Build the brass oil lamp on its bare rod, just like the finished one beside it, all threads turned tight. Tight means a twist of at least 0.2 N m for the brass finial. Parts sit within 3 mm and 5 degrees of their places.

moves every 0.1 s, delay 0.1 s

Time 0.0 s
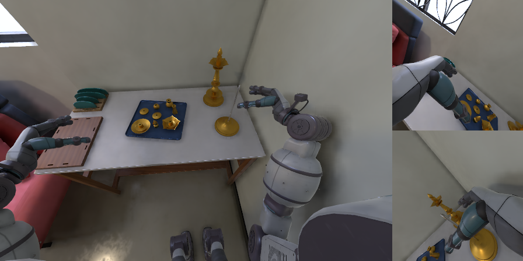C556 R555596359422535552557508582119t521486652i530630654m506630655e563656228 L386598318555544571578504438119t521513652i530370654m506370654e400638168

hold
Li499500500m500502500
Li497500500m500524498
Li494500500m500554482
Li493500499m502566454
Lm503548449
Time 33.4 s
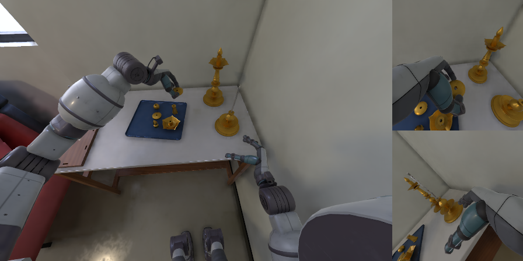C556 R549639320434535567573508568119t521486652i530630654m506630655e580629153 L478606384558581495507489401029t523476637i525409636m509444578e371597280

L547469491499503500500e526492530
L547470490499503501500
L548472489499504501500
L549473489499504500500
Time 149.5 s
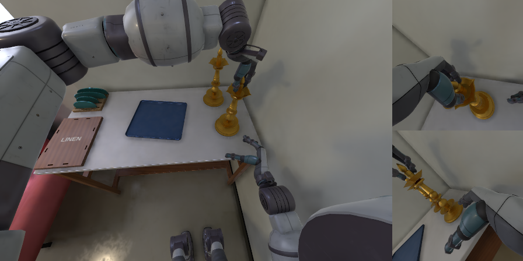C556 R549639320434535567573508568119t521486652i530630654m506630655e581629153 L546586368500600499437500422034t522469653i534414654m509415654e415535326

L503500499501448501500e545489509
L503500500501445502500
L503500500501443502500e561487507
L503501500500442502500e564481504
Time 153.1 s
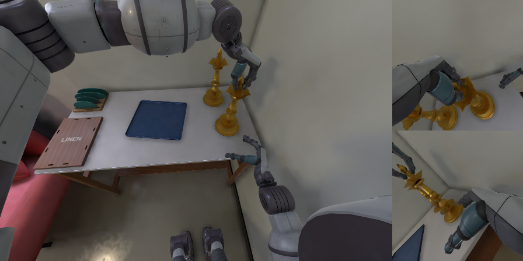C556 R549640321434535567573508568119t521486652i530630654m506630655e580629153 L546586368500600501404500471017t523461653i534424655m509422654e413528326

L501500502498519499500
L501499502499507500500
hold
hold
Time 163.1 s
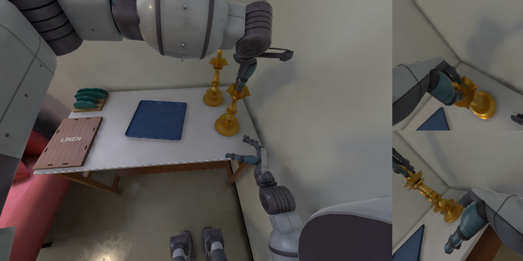C556 R549639320434535566573508568119t521486652i530630654m506630655e581629153 L546586368498600501453500412018t524460653i534422654m509423654e421517326

L498500501499540498500
L499500501498538498500t496488496
L499501501498537499500
L500500500498536499500e497524502
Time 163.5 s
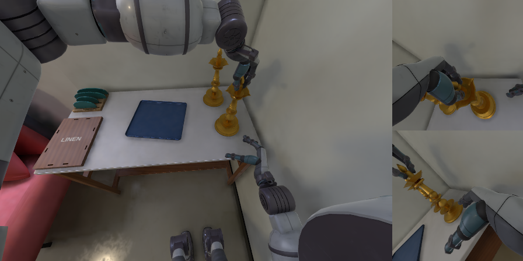C556 R549639320434535567573508568119t521486652i530630654m506630655e580629153 L545586368499600501418500443017t525460653i535421654m509424654e414520325

L501500499499536499500
L503500499499536499500e512550506
L503499498499532499500t494488496i498511497m500504498e516552506
L502500498498520499500
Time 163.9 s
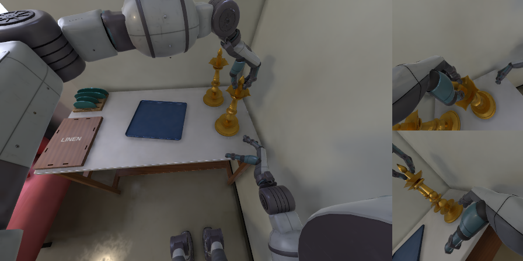C556 R549639320434535567573508568119t521486652i530630654m506630655e580629153 L546586369500600501400501494017t525461653i534421654m508427653e416539326

Lm500502499
hold
hold
Lt495491498i499506499m501501500
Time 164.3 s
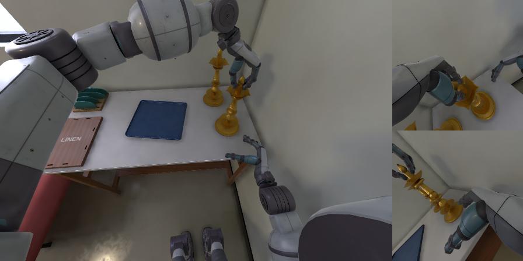C556 R549639320434535567573508568119t521486652i530630654m506630655e580629153 L546586369501600500400501500017t525461653i534421654m508427653e417541327

L501500498500500501500t499498500i500501500m500501500
L501500498500499501500t500501500i500499500m500499500
L501500497499497500500
L500500498499485500500t500500499i500499500m500499500
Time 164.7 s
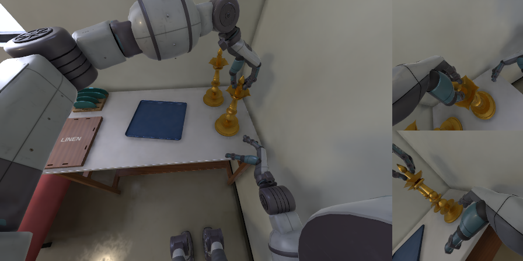C556 R549639320434535567573508568119t521486652i530630654m506630655e580629153 L546586369500600501400500499020t525463653i534420655m508426653e417541327

L499500498500471500500t500500499i500499500m500499500
L498500498500464500500t501503500i500496500m500496500
L499500497500462500500t499505500i500496500m500491500e494497498
L500500499500462500500t498504501m501491500e500508500
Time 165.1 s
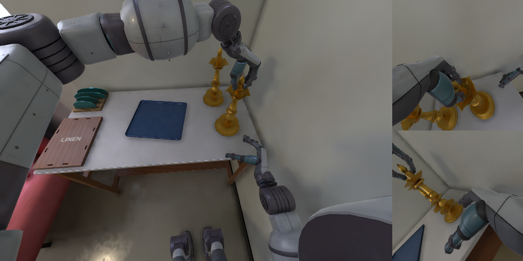C556 R549639320434535567573508568119t521486652i530630654m506630655e581629153 L546586369500600500408500461025t525465653i534418655m508422654e413535326

L501501500501460500500t497502500m501492500
L501499500501458500500m501498501
L502499499501456500500
L503499499501452500500
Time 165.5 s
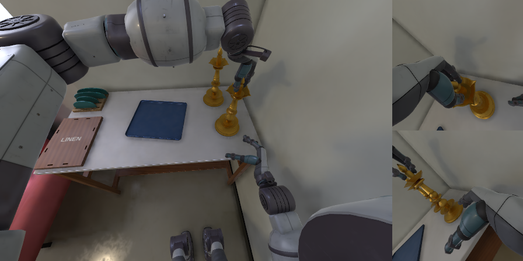C556 R549639320434535567573508568119t521486652i530630654m506630655e581629153 L546586368501600499449499414033t522468653i534416655m509414655e418535327

L503499500501448501500m500501500e546489509
L504500501501444501500t499501501
L504500501501442502500e562486507
L503501501501442502500e565479504
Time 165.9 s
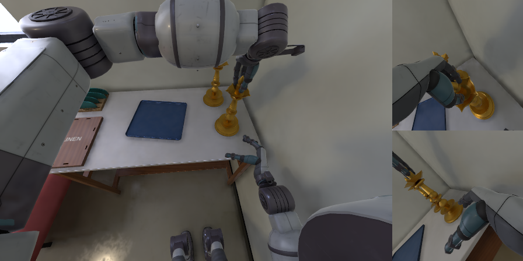C556 R549640320434535567573508568119t521486652i530630654m506630655e580629153 L547587368502600499522498403033t522469653i534416655m509415655e437532330

L502498502501442502500e563472500
L501498502501446502500e557477497
L499498503501453502500e548486496
L499498503501469502500e530490496
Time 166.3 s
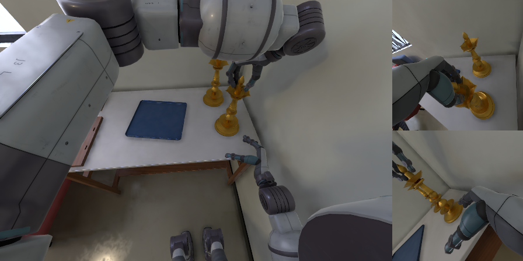C556 R549639320434535567573508568119t521486652i530630654m506630655e580629153 L547587369501600500578499438034t521469654i534416655m509415655e454525330

L499500501500486502500
L499499500500496501500
hold
Lt500497500i500502500m500501500
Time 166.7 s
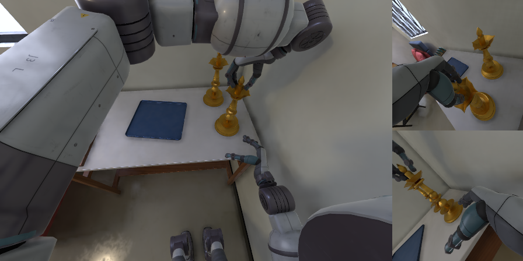C556 R549639321434535567573508568119t521486652i530630654m506630655e580629153 L547586369500600500589500454033t521469654i534416655m509415655e462523329

Lt500494500i500505500m500505500
L501501500500501500500t500494500i500506500m500505500
Lt500494500i500506500m500505500
L500500500500502500500t500494500i500506500m500505500
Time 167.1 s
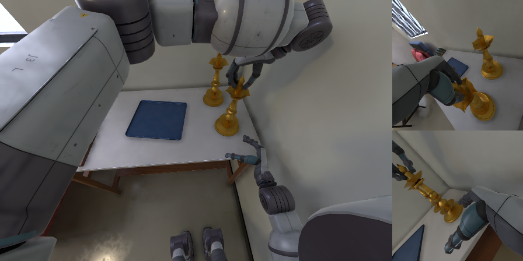C556 R549639320434535567573508568119t521486652i530630654m506630655e580629153 L547587369500600500589500454022t522463654i534422655m509419655e462523329

Lt500499500i500506500m500501500
L500500500500501500500t500500499m500500499
L500500500500501500500t500489497i499504498m500505498
L500500500500502500500t501479494i498508497m499510497
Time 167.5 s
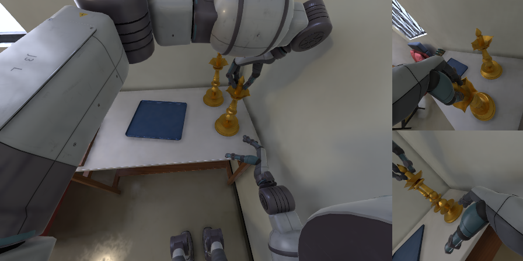C556 R549639320434535567573508568119t521486652i530630654m506630655e580629153 L547586369500600500588500452019t522463654i534425655m509420654e462522329

L500500499500509500500t502477493i498509496m499511496
L500500499500519500500
L499500499500527500500t501478493i498509497m500511496
L499500499500532500500t500476492i498510497m500512495e471488500
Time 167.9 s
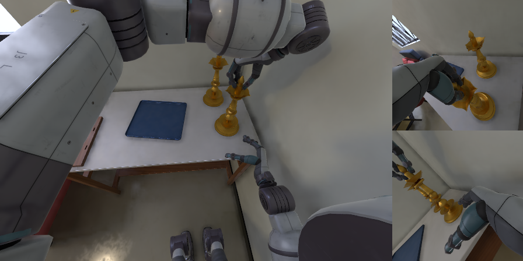C556 R549639320434535567573508568119t521486652i530630654m506630655e580629153 L547587369500600500578500437016t524460653i534426654m508421654e459521329

L498500500500534499500t499474490i498512496m500513495
L498500500500534499500t496473490e462499500
L499500501499527499500i497513495
L499500501499518499500t491473490
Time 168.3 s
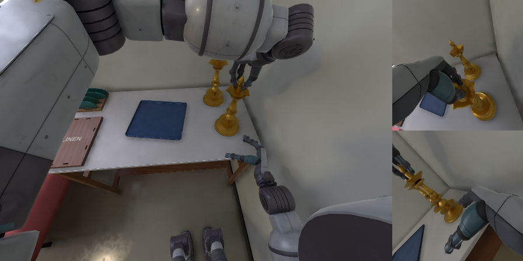C556 R549639321434535567573508568119t521486652i530630654m506630655e580629153 L547587369500600500542500409014t530459653i535426655m508424654e447518329

L500500501500510500500
Lt489473490m500509496
hold
L499500501t487473489
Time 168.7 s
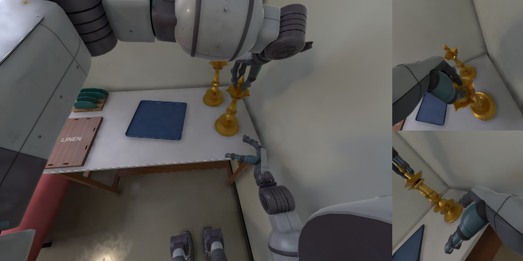C556 R549639321434535567573508568119t521486652i530630654m506630655e580629153 L547586369500600500531500405013t530459653i533425654m507425654e442519329

hold
L499500501500506500500
L499500501500512500500t486473489
L498500501500518500500
L498500501500521499500t484474489
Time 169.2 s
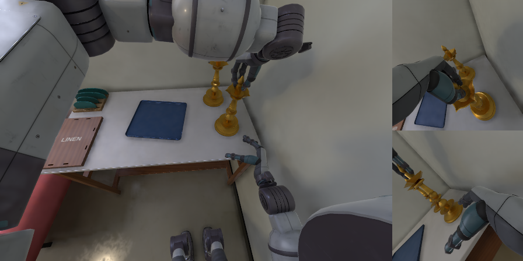C556 R549639321434535567573508568119t521486652i530630654m506630655e580629153 L547586369500600500524500403013t530459653i533425654m507424654e439519329

L498500501500518499500
L498500502500512500500
L499500502500507500500
hold
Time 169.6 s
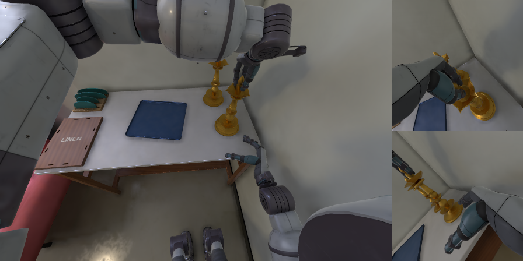C556 R549639321434535567573508568119t521486652i530630654m506630655e580629153 L547586368500600500502500400013t530459653i534426654m507424654e433520329

Lt485474489i499509497m501513495
Li500505498m501514494
Lt489478492i500504499m500512495
Lt494491497i499502499m500505498
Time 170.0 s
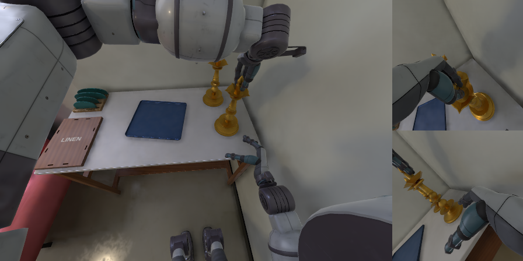C556 R549639321434535567573508568119t521486652i530630654m506630655e580629153 L547586368500600500500500400012t526458653i533431653m508421655e432520329

L496498502t499500500i499500500m499500500e497495499
L496494502t499500500i499499500
L496488502t499500500i500499500m500499500
L496476502t498499499i500499500m500498500
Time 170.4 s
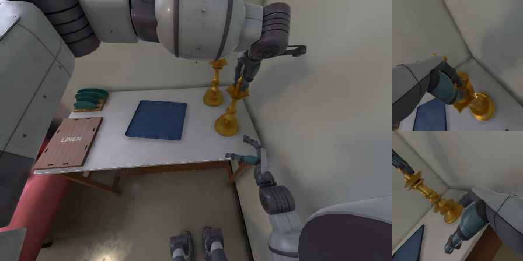C556 R549639320434535567573508568119t521486652i530630654m506630655e580629153 L547586368500600500499500400016t528461654i533430653m508421655e432519328

L497464501t499499499i500499500m500497500
L496458495t498503499i500492500m500494500e496477495
L492458487t496508499i500487500m501491500e491474493
L485469475t496512500i500485501m501489500e483478492
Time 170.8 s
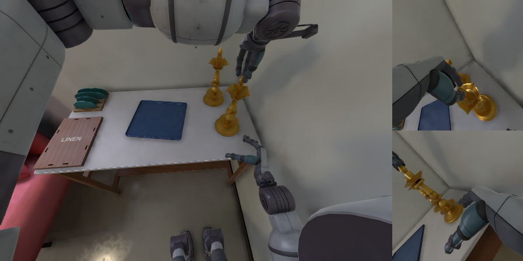C556 R549639320434535567573508568119t521486652i530630654m506630655e580629153 L546571367500600500499500400024t526464653i533424653m508416655e430510326

L478481465t497512500i500486501m501489500
L474491460t498511500i500488501m500489500
L474492459t499511500i500488500m500489500
L478494465t499512500i500488500m500489500e479491492
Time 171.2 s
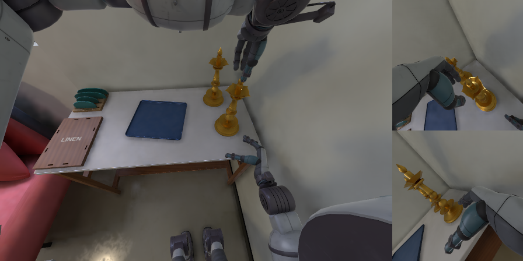C556 R549639320434535567573508568119t521486652i530630654m506630655e581629153 L538564355501600501499501400051t522477653i533408654m509404655e422506324

L483495472t499512500i500488500m500489500
L491497483m500493500
L496500493m500498500
hold
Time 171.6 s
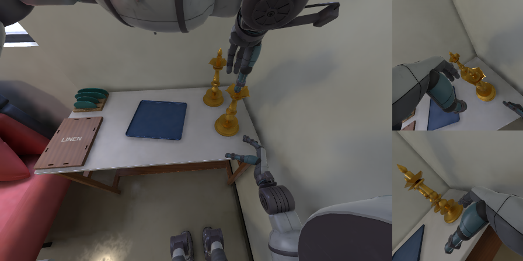C556 R549639321434535567573508568119t521486652i530630654m506630655e581629153 L531562344501600501499501400078t521490653i533393655m509391655e415504322

hold
hold
hold
L500499499
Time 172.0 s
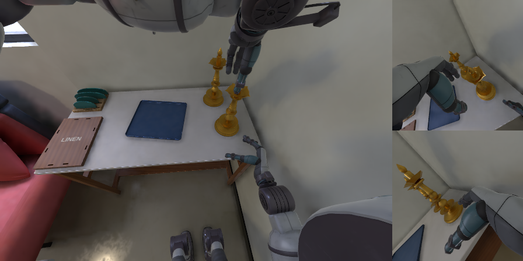C556 R549640321434535567573508568119t521486652i530630654m506630655e580629153 L531562343500600500499500400080t521492653i533392655m509391655e415503321

hold
hold
hold
L507502511500496500500t500496500i500503500m500503500
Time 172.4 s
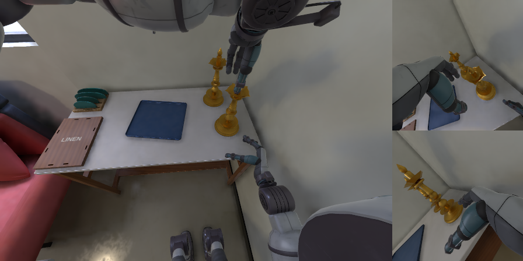C556 R549639321434535567573508568119t521486652i530630654m506630655e580629153 L531561343500600500499500400080t521492653i533392655m509391655e415503321

L514503523500492500500t500493500i500506500m500506500
L521505534500488500500t500490500i500509500m500509500
L525506538500487500500t500489500i500511500m500510500e536500508
L525507539500486500500t500489500i500511500m500511500
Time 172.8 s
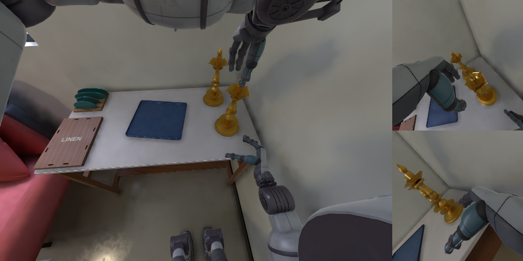C556 R549639321434535567573508568119t521486652i530630654m506630655e580629153 L537563353500600500512500401065t521484653i533400655m509398655e422504324

L523507537501487500500t500491500i500511500m500511500
L518512529501490500500t500492500i500505500m500506500
L512518520501493500500t500498500i500504500m500505500
L506523511501496500500t500498500
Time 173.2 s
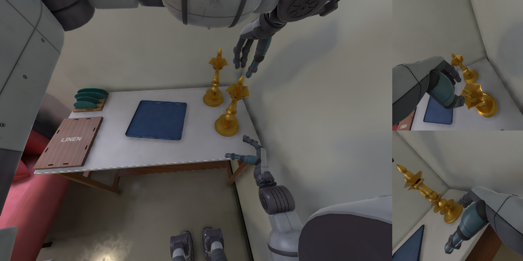C556 R549640321434535567573508568119t521486652i530630654m506630655e580629153 L545567367500600499528499404042t521473653i533411655m509410655e437506326

L502525504i500502500m500503499
L500525501t501490498i500506499m500506498e502512503
L500525500t501500500i501500500m500501500e500509502
L500522499t500501500i500499500
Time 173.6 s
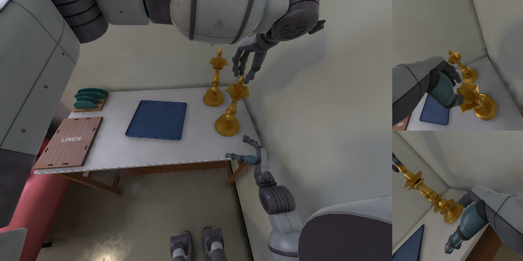C556 R549639320434535567573508568119t521486652i530630654m506630655e580629153 L546578369500600499530500405032t522467652i534415654m509415654e441513328

L501519499
L500517500
L500514500
L500508500
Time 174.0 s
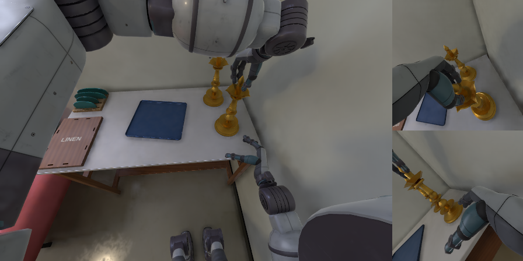C556 R549639320434535567573508568119t521486652i530630654m506630655e580629153 L546585368500600500530500405038t522471653i533413654m509413655e441516329

hold
hold
hold
Lt500497500i500503500m500504500
L500500500500501500500t500496500i500504500m500505500
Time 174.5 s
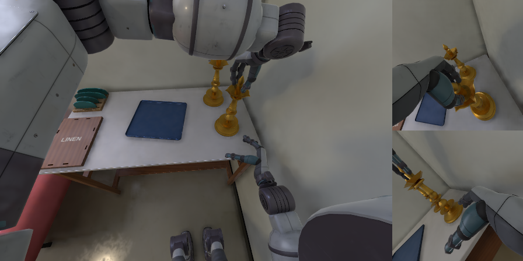C556 R549639320434535567573508568119t521486652i530630654m506630655e580629153 L546586368500600500530500405038t522471653i533413654m509413655e441517329

Li500504500m500505500
L500500500500501500500t500497500i500504500m500505500
L500500500500501500500t500497500i500504500m500505500
L500500500500502500500t500497500i500504500m500505500
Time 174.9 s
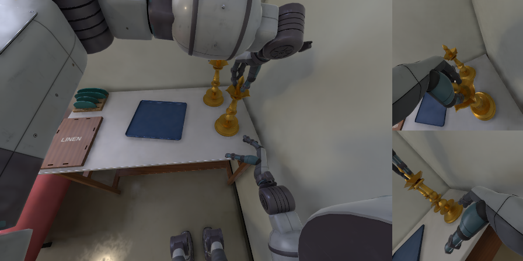C556 R549639320434535567573508568119t521486652i530630654m506630655e580629153 L547586368500600500528500404026t522466653i533419654m509421655e441517329

Lt500497500i500504500m500505500
L499500500500503500500t500497500i500504500m500501500
L499500500500510500500t499501500i500504500
L499500499500520500500i500505500e480499498
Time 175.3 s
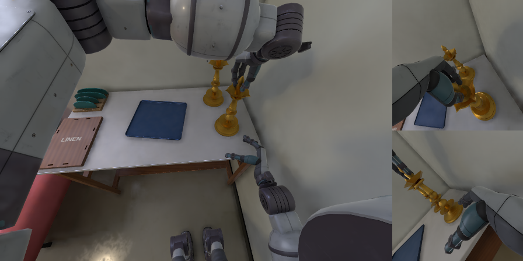C556 R549639320434535567573508568119t521486652i530630654m506630655e580629153 L546586368500600500522500402021t522465653i533424655m509423655e438517329

L499500500500527499500i500505500
L499500500500530499500t500494499i500502499m500504499e469501496
L499501500499524499500t501482496i499507497m500508497
L500500500500515499500t503473492i498512495m499512495
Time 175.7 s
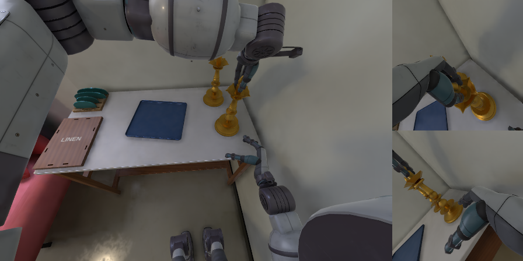C556 R549639320434535567573508568119t521486652i530630654m506630655e581629153 L546586368500600500488500401021t522465653i534424655m509425655e430517328

L500500500500507499500t502472491i497514495m499512495
Lt502472491m499512495
Lt502473491
Li498514495
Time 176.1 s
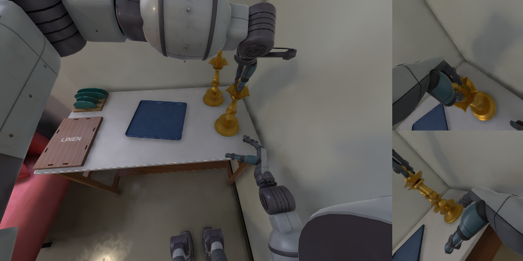C556 R549639320434535567573508568119t521486652i530630654m506630655e580629153 L546586368500600500478500402017t522463653i533425654m508426654e426518327

L500500500500501500500
L500500500500506500500
L500500501500511500500
L500500501500511500500
L500500500500508500500
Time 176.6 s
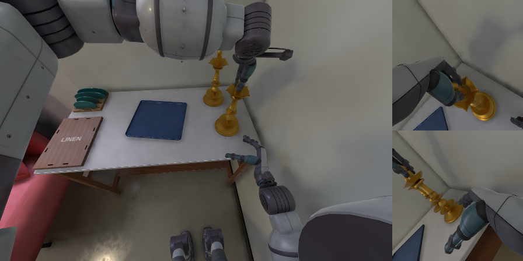C556 R549639320434535567573508568119t521486652i530630654m506630655e580629153 L546586368500600500469500405016t524462653i534425654m508427654e424519327

hold
L501500500499502500500t498473491
hold
hold
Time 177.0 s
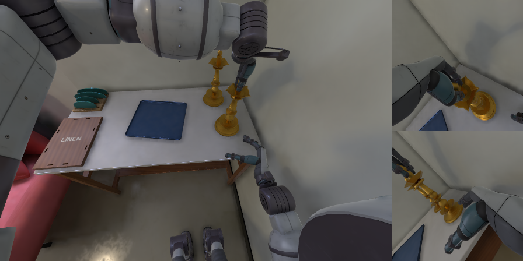C556 R549639320434535567573508568119t521486652i530630654m506630655e580629153 L546586368500600500464500407016t524462653i534425654m508427654e422520327

L500500500500507500500e496500499
L500500500500512500500
L500500500500512500500t497474490
L500500500500509499500
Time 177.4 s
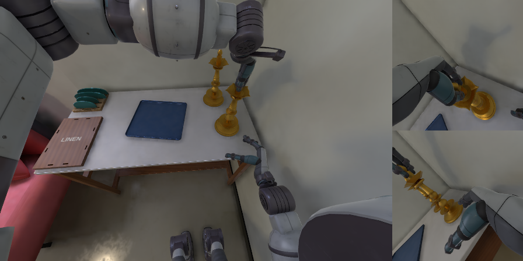C556 R549639320434535567573508568119t521486652i530630654m506630655e580629153 L546586368500600500454500411015t525462653i534425654m508428654e420520326

Lt495474491m501509496
L501500500500502500500
hold
Lt493474491
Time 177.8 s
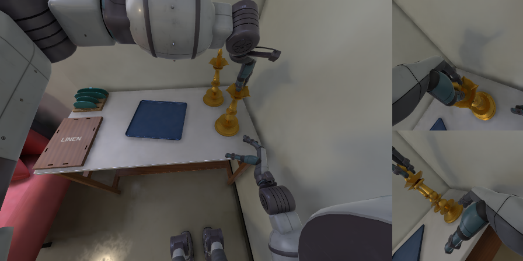C556 R549639320434535567573508568119t521486652i530630654m506630655e581629153 L546586368500600500450500413016t526462653i534424654m508428654e419521326

L501500500500502500500
L501500499500507500500e496499499
L501500499500512500500t492474490
L501500499500513500500
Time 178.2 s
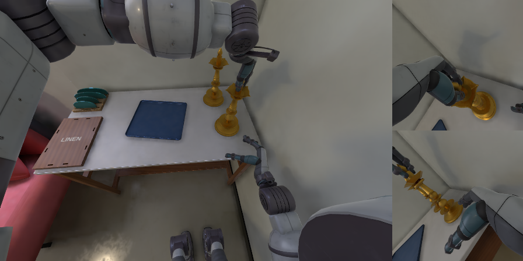C556 R549639320434535567573508568119t521486652i530630654m506630655e580629153 L546586368500600500445500416016t526462653i534424655m508428654e418520326

L501500499499510499500
hold
L502500499t490474490m500507496
hold
